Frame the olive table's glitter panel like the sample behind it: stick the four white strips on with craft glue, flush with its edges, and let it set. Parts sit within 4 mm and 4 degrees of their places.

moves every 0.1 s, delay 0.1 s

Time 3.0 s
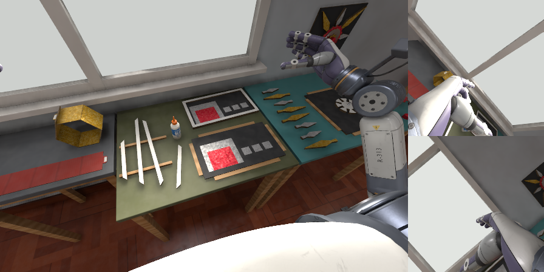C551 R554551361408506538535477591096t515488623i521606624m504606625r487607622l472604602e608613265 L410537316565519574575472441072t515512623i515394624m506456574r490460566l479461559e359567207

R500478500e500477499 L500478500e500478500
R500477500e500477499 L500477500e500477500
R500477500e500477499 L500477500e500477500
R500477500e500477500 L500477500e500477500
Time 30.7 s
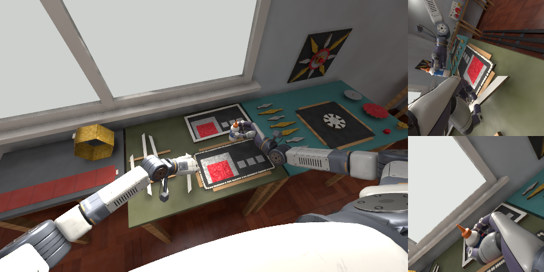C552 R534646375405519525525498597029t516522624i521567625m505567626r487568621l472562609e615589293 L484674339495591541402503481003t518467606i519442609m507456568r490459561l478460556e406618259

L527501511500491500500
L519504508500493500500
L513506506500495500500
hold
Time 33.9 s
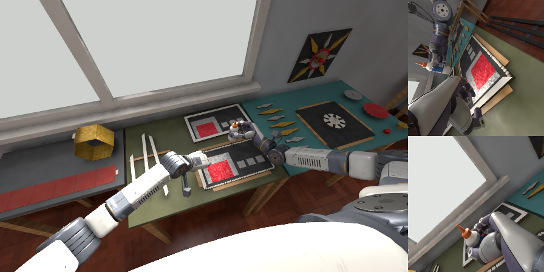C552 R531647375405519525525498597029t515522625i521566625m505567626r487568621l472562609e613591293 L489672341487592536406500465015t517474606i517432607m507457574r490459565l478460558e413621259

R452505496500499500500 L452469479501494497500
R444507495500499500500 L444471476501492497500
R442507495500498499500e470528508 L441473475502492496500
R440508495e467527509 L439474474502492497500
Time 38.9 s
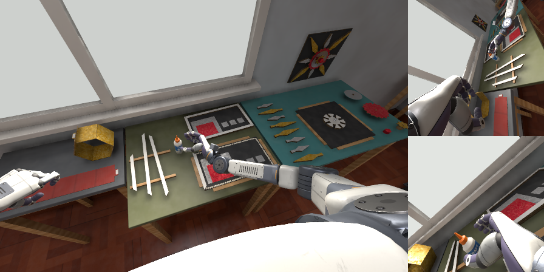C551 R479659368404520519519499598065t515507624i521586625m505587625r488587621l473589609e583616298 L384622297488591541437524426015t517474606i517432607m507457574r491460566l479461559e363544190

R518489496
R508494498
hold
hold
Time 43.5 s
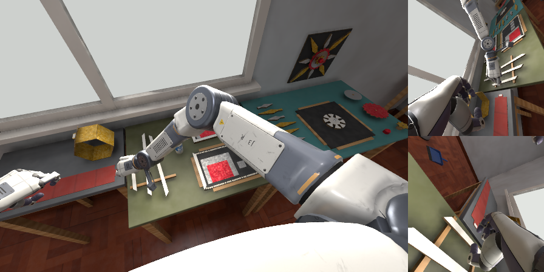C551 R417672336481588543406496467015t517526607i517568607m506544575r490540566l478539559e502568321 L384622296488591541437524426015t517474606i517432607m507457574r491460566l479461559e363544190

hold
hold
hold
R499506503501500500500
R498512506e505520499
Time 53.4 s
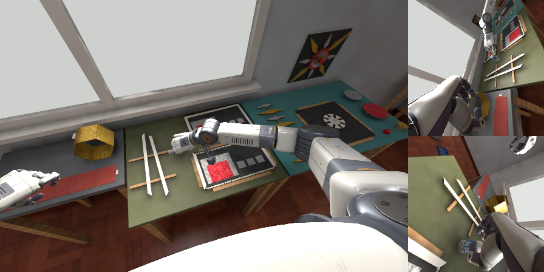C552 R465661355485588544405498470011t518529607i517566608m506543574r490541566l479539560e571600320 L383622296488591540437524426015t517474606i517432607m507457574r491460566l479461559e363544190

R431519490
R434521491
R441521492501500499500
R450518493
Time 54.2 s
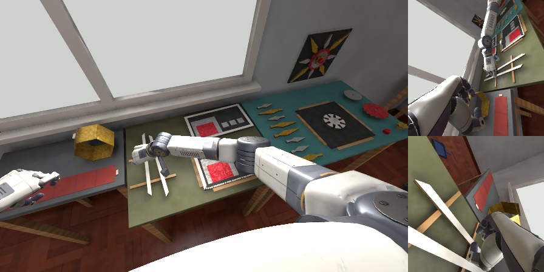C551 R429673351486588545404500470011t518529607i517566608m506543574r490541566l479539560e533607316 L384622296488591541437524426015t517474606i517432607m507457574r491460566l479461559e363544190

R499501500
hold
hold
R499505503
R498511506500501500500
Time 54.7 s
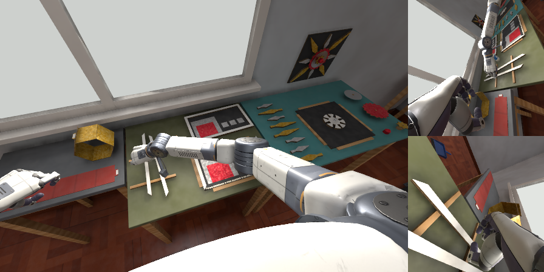C551 R428673351486588545405500470011t518529607i517566608m506543574r490541566l479539560e532607315 L384622296488591541437524426015t517474606i517432607m507457574r491460566l479461559e363544190

R497516508
R497517509t500505500i501495500
R497513507
R499509505i501495500
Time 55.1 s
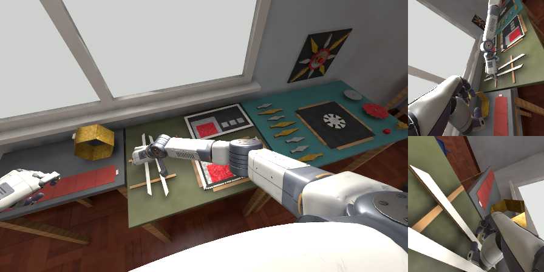C552 R428679354487588545404500471005t518532607i518562608m506543574r490541566l479539560e528607314 L384622296488591541437524426015t517474606i517432607m507457574r491460566l479461559e363544190

R499504502i500495500
Rt500496500i499500500
Rt500499499i500498499m500500499r500500499l500500499
Ri500499499m500500497r500500497l500500498
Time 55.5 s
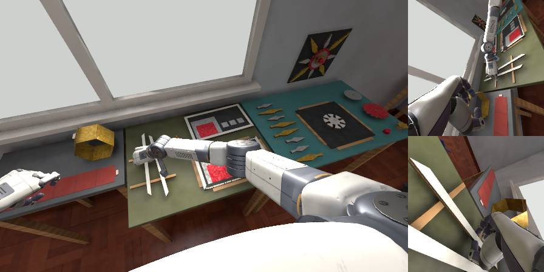C551 R427680355486588545404500471006t518531606i518560608m507543574r490541566l479539560e526607313 L383622296488591541437524426015t517474606i517432607m507457574r491460566l479461559e363544190

Rt500502499i500498499l500500497
Ri500498499m500500497r500500497
Rm500500497l500501498
Rt500501500r500501498
Ri500497500m500500498l500501499
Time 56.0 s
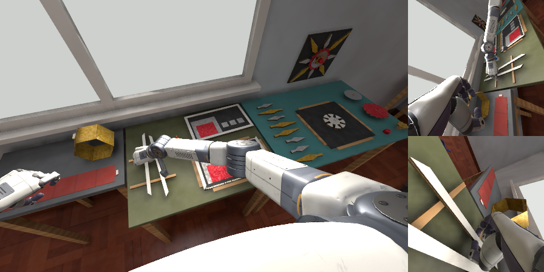C551 R427680355486588545404500471004t518532606i518559608m507544569r490541561l478540556e526607313 L384622296488591541437524426015t517474606i517432607m507457574r491460566l479461559e363544190

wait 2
R500498501
R501494500
R505487499500502500500e512496508
R510480498500504500500
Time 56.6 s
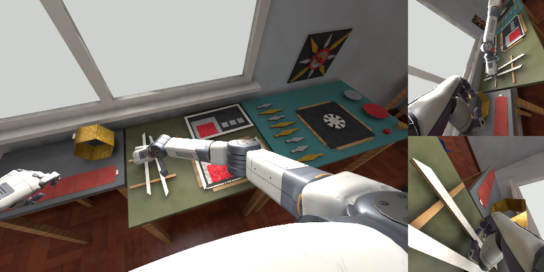C552 R428678354487588545404500472004t518532606i518559608m507543568r490541561l478540556e528606314 L384622296488591541437524426015t517474606i517432607m507457574r491460566l479461559e363544190

R517471497500507500500
R525465495499509500500
R533458493499513500500
R540455492500516500500
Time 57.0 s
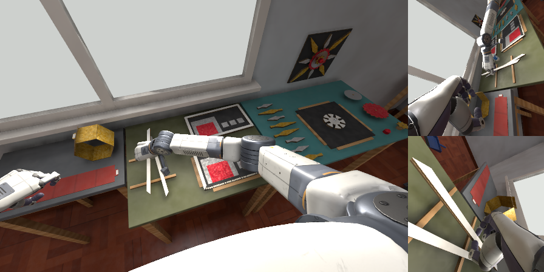C552 R437666353492588546401500483004t518532606i518559608m507543568r490541561l478540556e542607317 L384622296488591541437524426015t517474606i517432607m507457574r491460566l479461559e363544190

R544454491500518500500
R547459491500519500500
R550467491499520500500
R552479490499521499500
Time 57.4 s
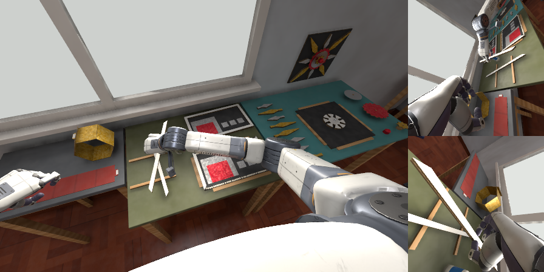C551 R455649349503588547400499508004t518532606i518559608m507543568r490541561l478540556e559609315 L384622297488591541437525426015t517474606i517432607m507457574r491460566l479461559e363544190

R555493489499522499500
R558504488500523499500
R560514489500524499500
R561520489500524499500
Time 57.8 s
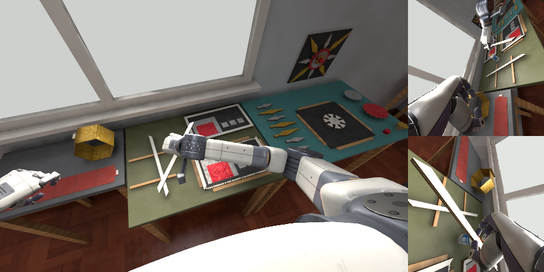C551 R477649345516588544407499537004t518532606i518559608m507543568r490541561l478540556e574613307 L384622296488591541437525426015t517474606i517432607m507457574r491460566l479461559e363544190

R561523489499524499500e537507472
R561524489499524499500e537504472
R561524489499525499500e535501472
R561523489500524499500e533500471
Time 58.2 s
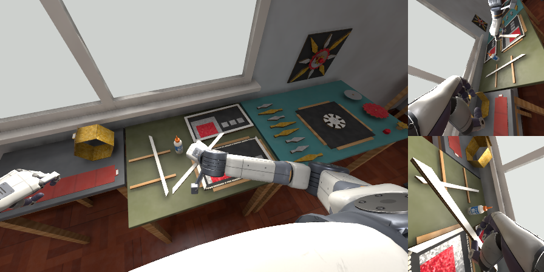C552 R501657341529589535423500564004t518532606i518559608m507543568r490541561l478540556e588615296 L384622296488591541437524426015t517474606i517432607m507457574r491460566l479461559e363544190

R561523489500524499500e532497472
R560523489500524500500e530495473
R559523490500524500500e527492476
R557522491500522499500
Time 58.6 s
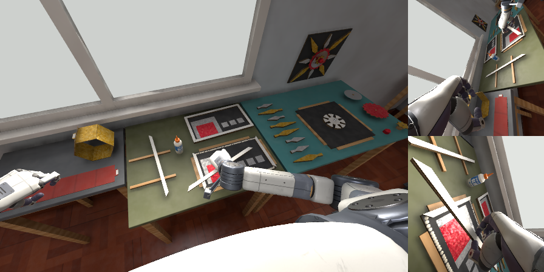C551 R525666336539589524447500585004t518532606i518559608m507543568r490541561l478540556e600613286 L384622296488591541437524426015t517474606i517432607m507457574r491460566l479461559e363544190

R549519493500519499500
R539516494500516499500
R527512496500511500500
R517509497500507500500
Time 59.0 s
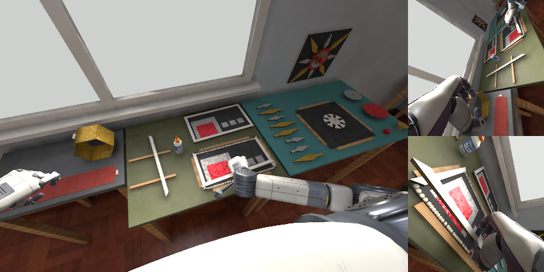C551 R541673333543589515467500594004t518532606i518559608m507543568r490541561l478540556e606610280 L384622296488591541437524426015t517474606i517432607m507457574r491460566l479461559e363544190

R508504498
R503502499
hold
hold
Ri501497498
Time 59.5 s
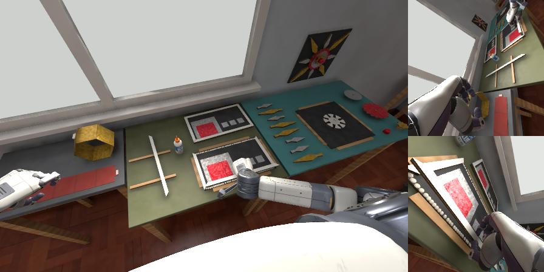C551 R543674333544589514470500595004t518532606i518559608m507543568r490541561l478540556e607610279 L384622296488591541437524426015t517474606i517432607m507457574r491460566l479461559e363544190

R499502499
R498506498500499499500
R498509497
R499510498
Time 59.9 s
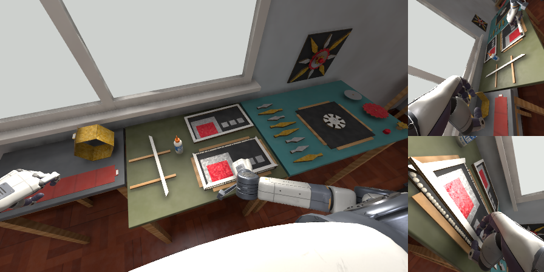C551 R542676332544588515469500595004t518532606i519559608m507543568r490541561l478540556e606611278 L384622296488591541437524426015t517474606i517432607m507457574r491460566l479461559e363544190

R500510499
R500509500
R500507501
R499505502
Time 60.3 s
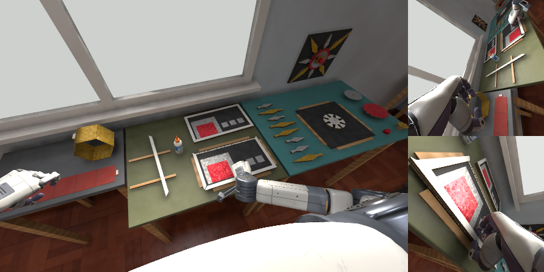C551 R543679332544588514469500595004t518532606i519559608m507543568r490541561l478540556e606612278 L383622296488591541437524426015t517474606i517432607m507457574r491460566l479461559e363544190

R499505503
R500505502
R500504501
hold
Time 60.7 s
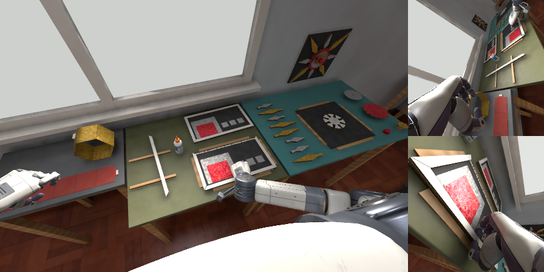C552 R542681333544588515469500595004t518532606i519559608m507543568r490541561l478540556e605612278 L384622296488591541437524426015t517474606i517432607m507457574r491460566l479461559e363544190

hold
Ri500498499
Ri500499500
Rt500499500i500501500
Rt500497500i500503500
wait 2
Rt500496500i499507500m500500501r500500501
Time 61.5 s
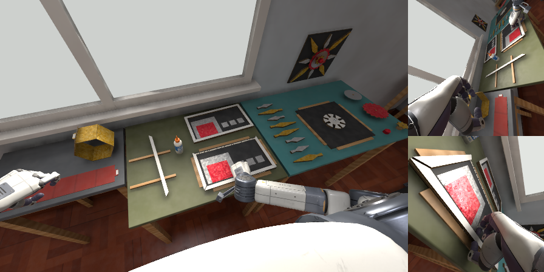C551 R542681333544588515469500595007t518530606i518561608m507543568r490541561l478540556e605612278 L384622296488591541437524426015t517474606i517432607m507457574r491460566l479461559e363544190

R500497500i499508500m500500503r500500502l500500502
R500494500501500500500t499497500i498508500m500500504r500499503l500499503
R501487501502500501500i499503500m500500504r500499503
R501480502503501504500i500499500
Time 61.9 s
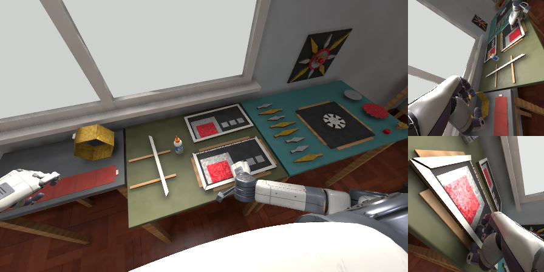C552 R542680333544588515469499595015t517526606i517570608m507543572r490541564l478539558e606612278 L384622296488591541437524426015t517474606i517432607m507457574r491460566l479461559e363544190

R502471504504503508500m500500502r500500502l501500501e515485502
R503464506506504512500e519480501
R504456509510505516500e524474499
R505452510512505519500
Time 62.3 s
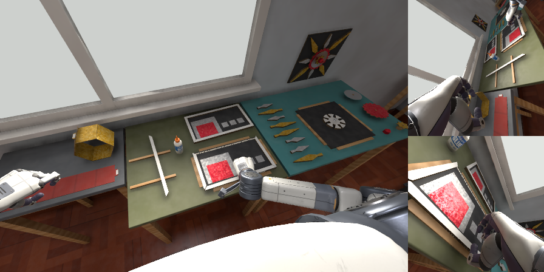C552 R543668335534592520473489596015t517526606i517568608m507543574r490540566l479539559e612605278 L384622296488591541437524426015t517474606i517432607m507457574r491460566l479461559e363544190

R505450510513506521500
R505451510513506522500
R504457510512506519500
R503465508510505516500
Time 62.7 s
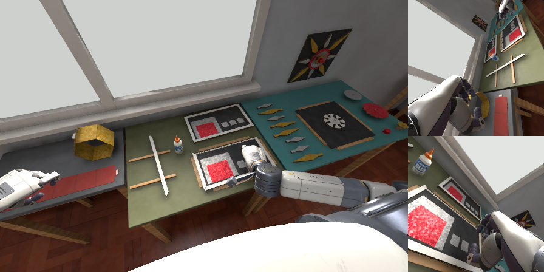C551 R544649339510593534486467594015t517526606i517568608m507543574r490541566l479539559e621592276 L384622296488591541437524426015t517474606i517432607m507457574r491460566l479461559e363544190

R502475506507504512500
R502483504505502508500
hold
hold
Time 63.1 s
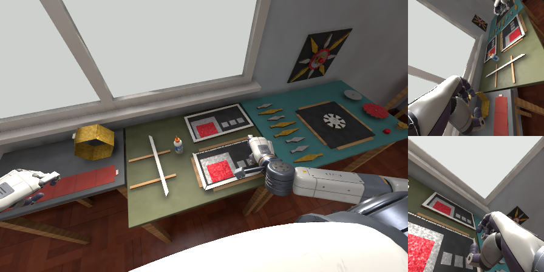C551 R544640341499591542496458591015t517526606i517568608m507543574r490541566l479539559e624587275 L384622296488591541437524426015t517474606i517432607m507457574r491460566l479461559e363544190

R500500500
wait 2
B500497500
B500489500
B500476500
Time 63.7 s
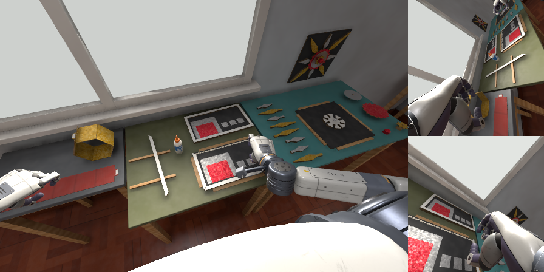C551 R545639342499590543496457590015t517526606i517568608m507543574r490541566l479539559e625587275 L384622297488591541437525426015t517474606i517432607m507457574r491460566l479461559e364544190

B500464500
B500452501
B500444501
B500438501
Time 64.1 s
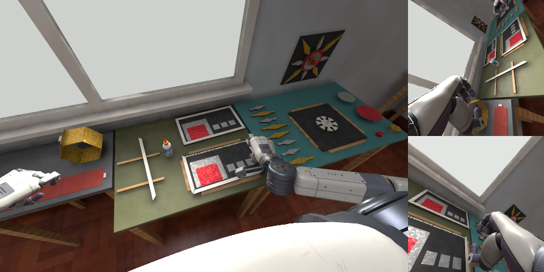C551 R544639342499591542496458590015t517526606i517568608m507543574r490541566l479539559e624587275 L384622297488591541437525426015t517474606i517432607m507457574r491460566l479461559e363544190

B500435500
B500434501
B500436501
B500440501
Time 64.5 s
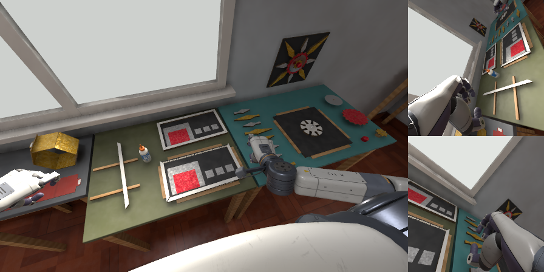C552 R544640341498591542496458590015t517526606i517568608m507543574r490541566l479539559e624587275 L383622296488591541437524426015t517474606i517432607m507457574r491460566l479461559e363544190

B499447500
B499456500
B500467500
B501479500
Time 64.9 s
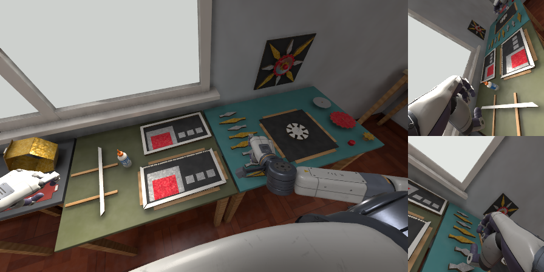C552 R544640342498591542496458590015t517526606i517568608m507543574r490541566l479539559e623587275 L383622296487591541437524426015t517474606i517432607m507457574r491460566l479461559e362544190

hold
hold
hold
hold
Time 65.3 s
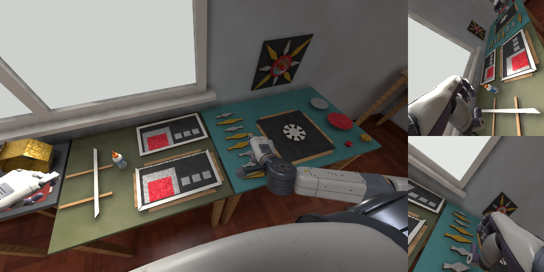C551 R544639342499591542496458590015t517526606i517568608m507543574r490541566l479539559e625587275 L384622296488591541437524426015t517474606i517432607m507457574r491460566l479461559e363544190

hold
hold
hold
hold
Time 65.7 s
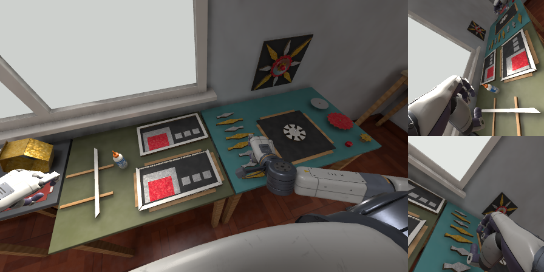C552 R544640341498591542496458590015t517526606i517568608m507543574r490541566l479539559e624587275 L383622296488591540437524426015t517474606i517432607m507457574r491460566l479461559e362544190

hold
L504502504499501499500
L510505511498502497500
L517510521497502495500
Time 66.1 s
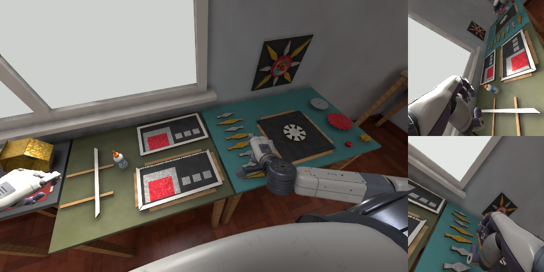C551 R544639342499590543496457590015t517526606i517568608m507543574r490541566l479539559e624587275 L385623298490591540436525427015t517474606i517432607m507457574r491460566l479461559e362546192

L521514530496501493500
L524518539494498492500
L523520545493494491500e499566536
L520521550493488491500
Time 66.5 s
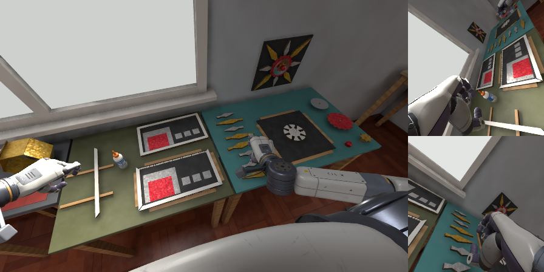C551 R544639342499591542496458590015t517526606i517568608m507543574r490541566l479539559e624587275 L394629312499594533440526424015t517474606i517432607m507457574r491460566l479461559e360565203

L516522552493482491500
L509519551494477491500
L503517546495473491500
L496515539497471491500
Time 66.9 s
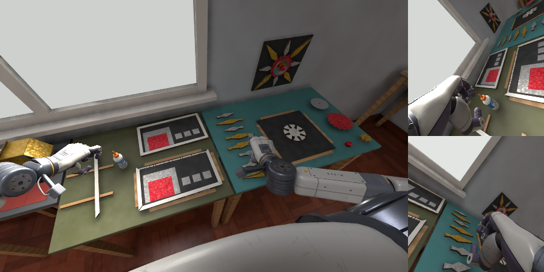C552 R544640341499591542496458590015t517526606i517568608m507543574r490541566l479539559e624588275 L399637330503597525466524409015t517474606i517432607m507457574r491460566l479461559e364586219

L492513533498471491500
L489513527499470491500
L488512523499470491500
L486512519500470491500
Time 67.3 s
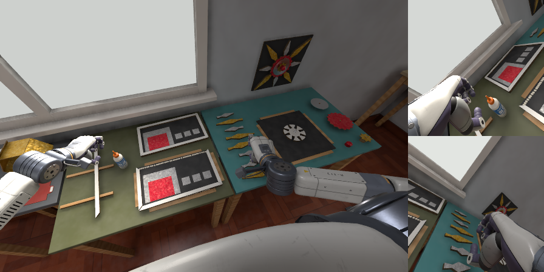C551 R544640342499591542496458590015t517526606i517568608m507543574r490541566l479539559e624588275 L396642341506597524506523403015t517474606i517432607m507457574r491460566l479461559e372600226

L485512516501471491500
L485513511501471491500
L485514508501470491500
L485514505502470492500
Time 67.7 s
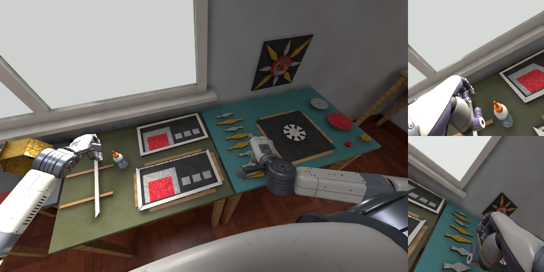C551 R544640342499591542496458590015t517526606i517568608m507543574r490541566l479539559e624587275 L390647347508596527545521413015t517474606i517432607m507457574r491460566l479461559e382611230

L486515503502470492500
L486516499502471492500
L487517497503471492500
L487518493503470493500e526518505
